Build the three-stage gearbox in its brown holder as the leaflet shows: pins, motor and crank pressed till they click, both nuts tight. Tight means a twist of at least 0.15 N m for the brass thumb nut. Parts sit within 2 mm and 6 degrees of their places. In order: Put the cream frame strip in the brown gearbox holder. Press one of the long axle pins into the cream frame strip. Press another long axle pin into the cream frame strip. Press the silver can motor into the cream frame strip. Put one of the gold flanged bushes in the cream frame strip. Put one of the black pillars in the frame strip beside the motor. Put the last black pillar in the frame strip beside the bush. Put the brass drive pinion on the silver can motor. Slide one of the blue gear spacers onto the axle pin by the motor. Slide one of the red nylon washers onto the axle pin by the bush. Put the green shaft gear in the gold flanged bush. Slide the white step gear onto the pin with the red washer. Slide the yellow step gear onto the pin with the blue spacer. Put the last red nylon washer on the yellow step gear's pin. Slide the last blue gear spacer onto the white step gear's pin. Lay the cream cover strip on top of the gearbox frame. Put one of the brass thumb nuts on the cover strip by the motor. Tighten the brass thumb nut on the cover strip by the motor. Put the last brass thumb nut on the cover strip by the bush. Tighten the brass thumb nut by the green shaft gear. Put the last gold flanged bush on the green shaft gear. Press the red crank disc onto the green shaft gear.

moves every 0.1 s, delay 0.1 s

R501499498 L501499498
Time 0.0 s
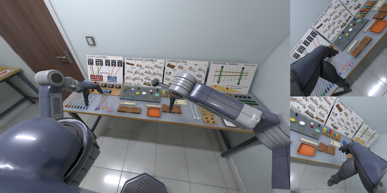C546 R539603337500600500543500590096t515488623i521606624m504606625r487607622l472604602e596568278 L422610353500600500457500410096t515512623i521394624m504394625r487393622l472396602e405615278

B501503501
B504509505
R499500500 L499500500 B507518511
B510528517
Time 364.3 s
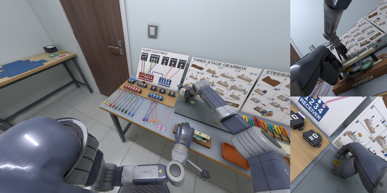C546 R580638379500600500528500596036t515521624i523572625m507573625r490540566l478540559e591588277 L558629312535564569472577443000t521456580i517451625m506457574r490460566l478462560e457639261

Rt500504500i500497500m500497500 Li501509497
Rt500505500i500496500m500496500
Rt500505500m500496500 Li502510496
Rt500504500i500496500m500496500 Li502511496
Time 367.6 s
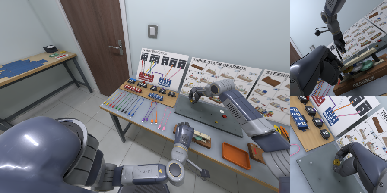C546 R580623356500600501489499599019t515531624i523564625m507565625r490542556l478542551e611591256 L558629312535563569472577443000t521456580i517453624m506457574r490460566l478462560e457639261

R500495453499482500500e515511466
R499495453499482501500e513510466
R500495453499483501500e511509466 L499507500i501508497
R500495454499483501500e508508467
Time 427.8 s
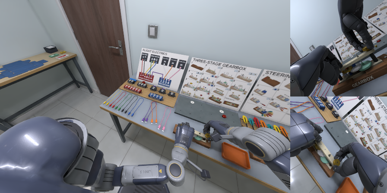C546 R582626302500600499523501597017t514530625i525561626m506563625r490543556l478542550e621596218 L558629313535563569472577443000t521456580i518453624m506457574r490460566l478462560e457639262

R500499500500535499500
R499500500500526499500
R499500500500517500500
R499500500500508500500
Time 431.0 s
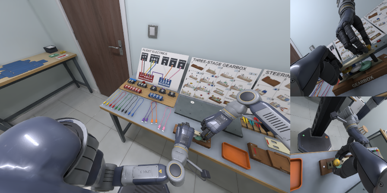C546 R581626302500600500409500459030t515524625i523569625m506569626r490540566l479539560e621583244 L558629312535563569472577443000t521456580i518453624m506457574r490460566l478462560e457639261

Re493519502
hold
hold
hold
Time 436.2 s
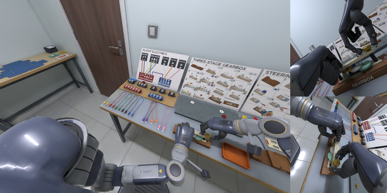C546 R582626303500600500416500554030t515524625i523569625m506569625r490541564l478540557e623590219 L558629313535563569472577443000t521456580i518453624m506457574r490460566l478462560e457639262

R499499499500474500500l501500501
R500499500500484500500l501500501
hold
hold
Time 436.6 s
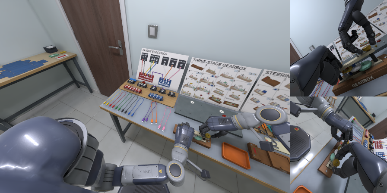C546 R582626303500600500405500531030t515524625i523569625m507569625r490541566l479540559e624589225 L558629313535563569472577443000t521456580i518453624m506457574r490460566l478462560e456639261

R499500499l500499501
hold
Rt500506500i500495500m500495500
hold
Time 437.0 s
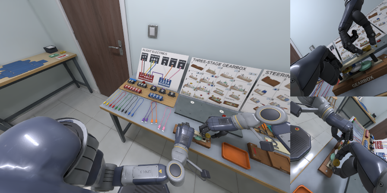C546 R582626302500600500405500531028t515525625i523568625m507568626r490541566l479539559e624589225 L558629313535563569472577443000t521456580i517453624m506457574r490460566l478462560e456639262

Ri500495500m500494500
Rt500500499i500495500m500494500
Ri500495500m500499500
Rt500502499i500499499m500498499
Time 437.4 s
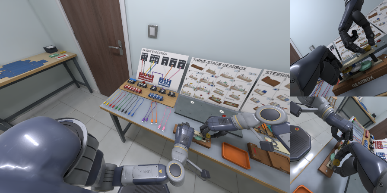C546 R582626302500600500405500531021t515527624i524563626m507564626r490541566l479539560e624589225 L558629313535563569472577443000t521456580i517453624m506457574r490460566l478462560e457639261

Rt501511498i499497499m499496498r500500499l500501499
Rt502518496i499494498m499492497r500500497l501500497
Rt501516496m499493497
Rt501514496i499493498m500492497r500500497l501501497
Rr500500497l501500497
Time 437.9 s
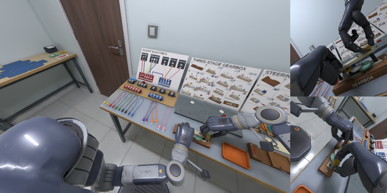C546 R582626302500600500405500531018t515530624i524563626m506563625r490540563l479539557e624589224 L558629313535563569472577443000t521456580i517453624m506457574r490460566l478462560e456639262

hold
Rr500500497l500500498
R499500500500504500500
R499500500500511500500t500514496r500501497l500500498
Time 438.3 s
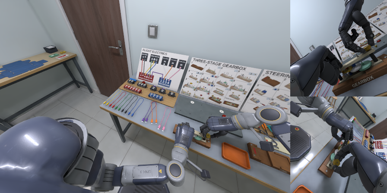C546 R582626302500600500405500532018t516530624i524563625m506563625r491540560l479539554e624589224 L558629313535563569472577443000t521456580i517453624m506457574r490460566l478462560e456639261

R499500500500521499500e501500483
R499500500500530499500r499501498l500501498
R499500500500538500500
R499500500500544500500
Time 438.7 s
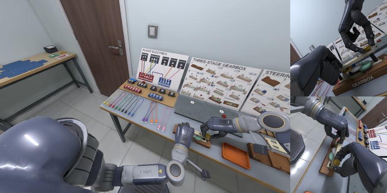C546 R582626302501600500422501563017t514530624i524562625m506563625r490541557l479540552e624590215 L558629313535563569472577443000t521456580i517453624m506457574r490460566l478462560e457639262

R499500500500547500500t503515496r500501499l500501499
R500500500500547500500t504516496i499493498m499492497e497506490
R500500500500546500500t504518494i499492497m499491496r500501499
R499500500500547500500t504519494i498491497m499490496r500501499l500501500
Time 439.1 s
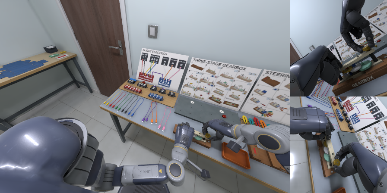C546 R582626302500600499480501598017t514531624i524562625m506563625r490542556l478541551e623592210 L558629313535563569472577443000t521456580i517453624m506457574r490460566l478462560e457639262

R499500500500547500500
R500499500500544500500t505518494
R500499500500540499500
R500499500500531499500e494504537
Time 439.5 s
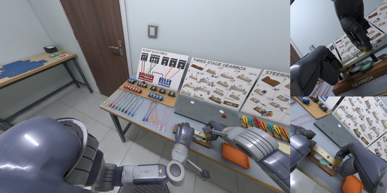C546 R582626302499600500545501589016t513531624i524562625m505563625r490543556l478542551e620598224 L558629313535563569472577443000t521456580i518453624m506457574r490460566l478462560e457639262

R500499500500522499500
R500499499500513499500
hold
hold
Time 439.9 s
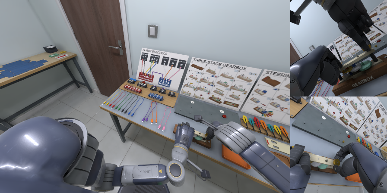C546 R582626302500600500568500573016t513531624i524562625m505563625r490543556l478542551e619598232 L558629312535563569472577443000t521456580i518453624m506457574r490460566l478462560e457639261

R500499500499493500500t505515496i499492498m500492497
R500499501499485500500t502506499i499497499m500497499
R500500500500476500500t500499500i500501500m500501500e508492472
R500500500500468500500t499499500i500502500m500503500
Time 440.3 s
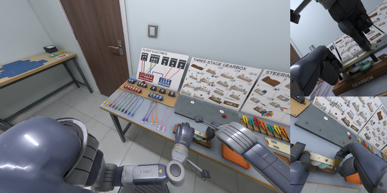C546 R582626302500600499556500583018t514530624i524563625m505562625r490543556l478542551e620596225 L558629313535563569472577443000t521456580i518453624m506457574r490460566l478462560e457639261

R499500500500460501500t499498499i500503500m500504500
R499500500500456501500t499497499i500504500m500505500
R499499500501458501500t500495500i500505500m500505500r500499502l500500502
R499498501501464501500t501496500i500503500r500498506l501498505e504487484
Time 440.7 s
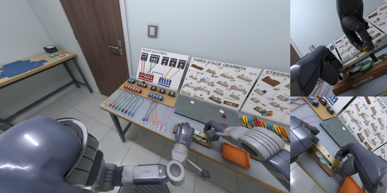C546 R582626302501600499502501600025t513527624i524567625m505567625r490543556l478542551e623592211 L558629313535563569472577443000t521456580i518453624m506457574r490460566l478462560e457639262

R499498501501472500500m501501500r500499505l501497505
R499499501501480500500t501500500r500499503l501498505
R499500501501490501500r500498503l500500503
Rr500498503l500500503
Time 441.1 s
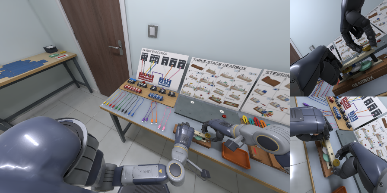C546 R582626303501600500465500594030t514524624i524569625m506569625r490541561l479539557e623590210 L558629313535563569472577443000t521456580i518453624m506457574r490460566l478462560e457639262

Rr500499503
R498499500500500500500r500500502
Rt501503500i500496500m500496500r500501502
R498499499t501504500i500495500m500495500
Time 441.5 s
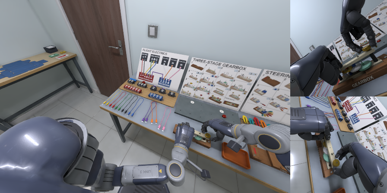C546 R582626303500600500464500593028t515525624i524568625m506568625r490540565l478539559e623590210 L558629313535563569472577443000t521456580i518453624m506457574r490460566l478462560e457639262

R498500498i500495500m500495500
Rt500503500i500495500m500495500
Rt500503500i500495500m500495500
Rt500499500i500494500m500499500
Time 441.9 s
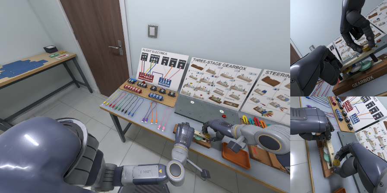C546 R581626303500600500464500593019t515528624i524562626m506563626r490540566l478539559e623590209 L558629313535563569472577443000t521456580i518453624m506457574r490460566l478462560e457639262

Rt500504499i499497499m500497498
R499500499500501500500t501514496i499494497m499493496r500500498l501500498
R499500499500508500500t502523493i498491496m499489495r500500497
R499499499500516500500t502517495i499492497m500492497l501500497
R499499500499527500500m500491497r500500497
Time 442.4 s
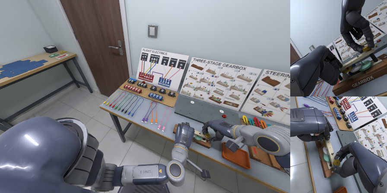C546 R581626302500600500476500597016t514530624i524561625m506563625r490540563l479539557e623591209 L558629313535563569472577443000t521456580i518453624m506457574r490460566l478462560e457639262

R499499500499535499500r500500497l500500498
R499499500500538499500t506518494i498491497m499488495l500500498
R499499500501538500500t507521493i497490497m499487494r500500497l500500498e497506529
R499499500500531500500t508523492i497489496m499485494l500501498
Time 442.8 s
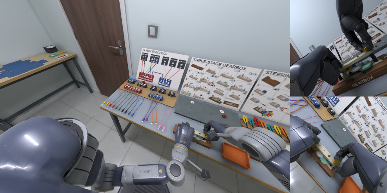C546 R581626302500600500529500596016t512530624i524560625m506563626r490540560l479540555e622594218 L558629313535563569472577443000t521456580i518453624m506457574r490460566l478462560e457639262

R499499500500523500500m499486494r500501497l500501498
R499499500500513500500l500501498
Rl500501498
Ri498491497m499485493r499501498
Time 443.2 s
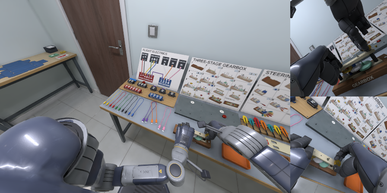C546 R581626302500600500548500588015t515531624i524559624m506564626r490541558l478541552e621595224 L558629312535563569472577443000t521456580i518453624m506457574r490460566l478462560e457639261

hold
R501499499500499499500t503517494i499493498m500488495r500501499
R502500499500492499500t501506498i500498499m500496498r500500501
R502500499499483500500t500499500i500501500m500501500r501499501
R502500499499473500500t499498500i500502500m500503500
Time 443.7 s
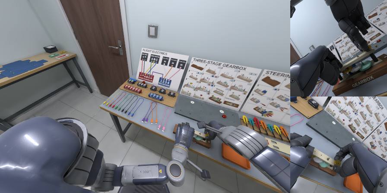C546 R581626302500600500541500591017t516530624i524560625m506564626r490541557l478541551e622594220 L558629312535563569472577443000t521456580i518453624m506457574r490460566l478462560e457639261

R501500500500465500500t499497500i499503500m500504500e506485469
R500500500500461500500t499496500i500503500m500505500e512465472
R499500500500459501500t499496500i499507500r499500503l500499504e514449481
R499499500500459501500i500507500m500502500r499499504l500499503e510455490
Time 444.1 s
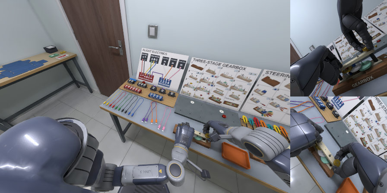C545 R581627302501600499490502600025t516526624i524564625m506569626r491541557l478541551e626581211 L558629313535563569472577443000t521456580i518453624m506457574r490460566l478462560e457640262

R500498501501460501500i500505500r499500507l500498506
R500498501501460501500r500500505e501500506
R499498501501457502500l501499504
R499498501501452501500r500500502
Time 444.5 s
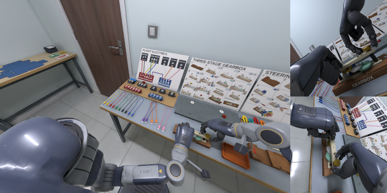C546 R582627302501600499435502576031t515524624i524570625m506570626r490540564l478539558e627578214 L558629313535563569472577443000t521456580i518453624m506457574r490460566l478462560e457640262

R499499501500449501500l501500502e498506539
R498500500500447500500r500500501l500500501
R498499500500449500500e494495547
R498499500500455500500
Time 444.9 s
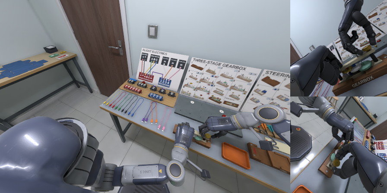C546 R581626302500600500400500510030t515524624i524570625m506568625r490540566l479539559e625579232 L558629313535563569472577443000t521456580i518453624m506457574r490460566l478462560e456639261

R500500500500464499500m501501500
R501500500500474499500e493494526
R501500500500484499500
R500500500500493500500
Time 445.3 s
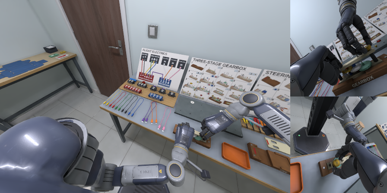C546 R581626302500600500407500462031t515524624i524570625m507569625r490540566l479539560e622577243 L558629312535563569472577443000t521456580i518453624m506457574r490460566l478462560e457639261

hold
hold
hold
Re498508501
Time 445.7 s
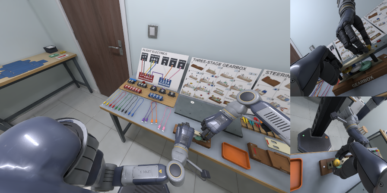C546 R582626302500600500409500459031t515524624i524570625m507569625r490540566l479539560e622577244 L558629312535563569472577443000t521456580i518453624m506457574r490460566l478462560e456639261

Re496517501
Re494522502
Re494519502
hold
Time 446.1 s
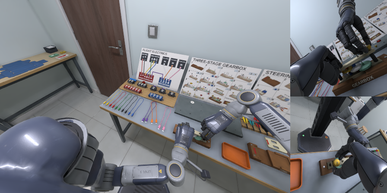C546 R582626302499600500409500459031t515524624i524570625m507569625r490540566l479539560e620585244 L558629312535563569472577443000t521456580i518453624m506457574r490460566l478462560e456639261

hold
Ri500499500m500498500
Rt500504500i500496500m500495500
hold
Ri500496500m500495500
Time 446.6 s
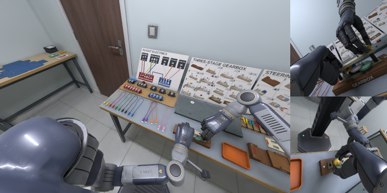C546 R582626302500600500409500459025t515526624i524567625m507565625r490540566l479539560e620585244 L558629312535563569472577443000t521456580i518453624m506457574r490460566l478462560e456639261

Rt500503500i500496500m500495500
Rt500503500i500496500m500495500
Ri500496500m499500500
Rt500498500i500495500
Rt500504499i499498499m499496498
Rt501512497i499495498m500492497r500500498l500501498
Rr500500497l501500497
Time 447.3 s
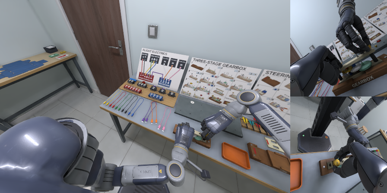C546 R582626302500600500409500459018t515529624i524562625m506562625r490540565l478539559e620585244 L558629312535563569472577443000t521456580i518453624m506457574r490460566l478462560e457639261

Rt501513497i499494498m500493498l501501497
Rm500493497r500500497l501501497
Rr500500497
Rl500500498
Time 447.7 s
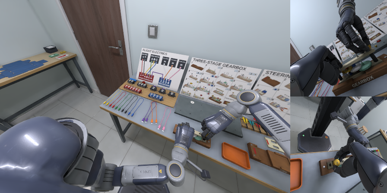C546 R582626302500600500409500459017t515530624i524562625m506562625r490540561l479540555e620585244 L558629312535563569472577443000t521456580i518453624m506457574r490460566l478462560e457639261

Rr500500497l500500498
R499499500500505500500
R499499500500513500500r500501497l500501498
R499500500500523500500
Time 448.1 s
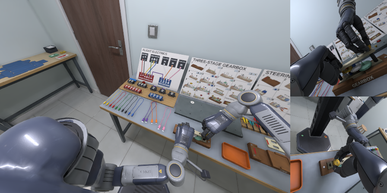C546 R582626302500600500405500467017t514530624i524562625m507562625r490540559l479540553e620586242 L558629312535563569472577443000t521456580i518453624m506457574r490460566l478462560e457639261

R499500500500531500500t502514496i499494498m499491497l500501498
R500499500500540499500t504516495i499493498m499490496r500501499e505512464
R500500500500547499500t507518494i498492497m499489495
R500500499500550500500m500490496r499501499e501512455
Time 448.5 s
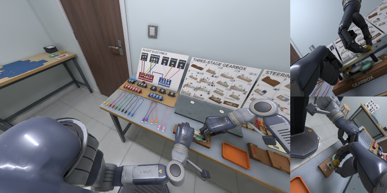C546 R582626302501600499403501524016t511530624i524561625m506562625r490541557l478541551e622592227 L558629312535563569472577443000t521456580i518453624m506457574r490460566l478462560e457639261

R500500500501551500500r499501499
R500500500501551500500t509517495
R499500498500551500500e497505471
R498500498500551500500t511516496i498489497r500501499e496506482
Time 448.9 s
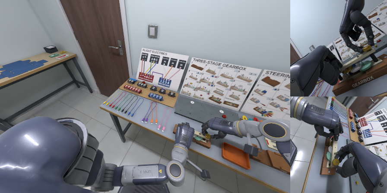C546 R582626303500600500446500584012t510533623i524563625m506557624r490542556l478541551e621596212 L558629312535563569472577443000t521456580i518454623m506457574r490460566l478462560e456639261

R497500498500550500500t512515495i498488496m499495498e493513496
R495500498500549500500i498487496m500499499
R494500499500550500500 Li502510495
R494499500500547500500t513512496i498489496m500499499
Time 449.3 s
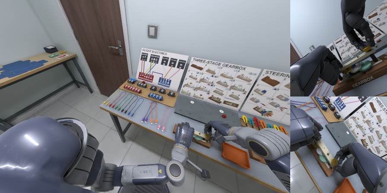C545 R583626302500600500519500598006t509536622i524561625m506553622r490543556l478541551e618601214 L558628313535563569472577443000t521456580i518454623m506457574r490460566l478462560e456639262

R493499500500541500500t508513496i498490497m500496499
R492499500500533500500 Li502509496
R491499501499524500500e495502533 Li501509496
R493500501499514500500t510510497i499490497m499496499
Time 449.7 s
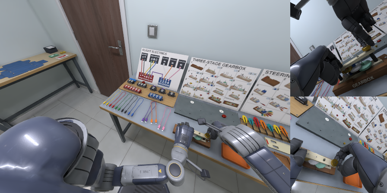C546 R583626302499600501565500576000t505543619i523560625m506552622r490543556l478541551e615604228 L557629313535563569472577443000t521456580i518453624m506457574r490460566l478462560e456639262

R493500500499505499500t511508498
Rm500496499 Li503512495
R493501500499499500500t510504500i498489497m500495498 Li502510496
Rt509504500 Li502511495
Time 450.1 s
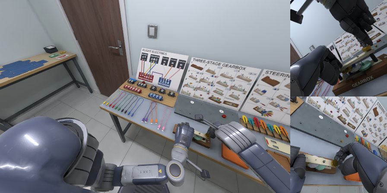C546 R583626302500600501569499572000t507548618i524560625m506552623r490543556l478541551e615604231 L558629313535563569472577443000t521456580i517453624m506457574r490460566l478462560e456639262

R493501501499494500500t509501501i498491497m500497498r500500501 Li503512494
R493501501499487500500t507491504i499499499m500506501r500499502l501499504
R493501500499478501500t505481506i500507500m500515502r500498506l501498507 Li502511495
R493502500499470501500t505478505i500509500m500515502r500498509 Li502510496
